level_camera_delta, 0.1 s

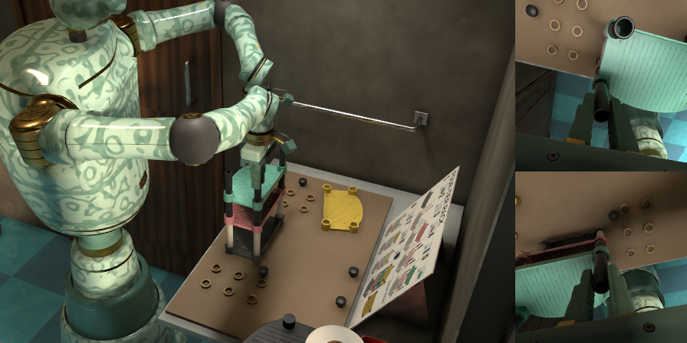R 14 835 1116, 0 100 -1, -39 -1 -92, 17. L 7 835 1302, 1 100 0, -38 1 -92, 17. Base. Camera 1114, 1 59 81, 100 -2 0

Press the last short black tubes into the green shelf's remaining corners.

R501508500500500500483 L501508500500500500483
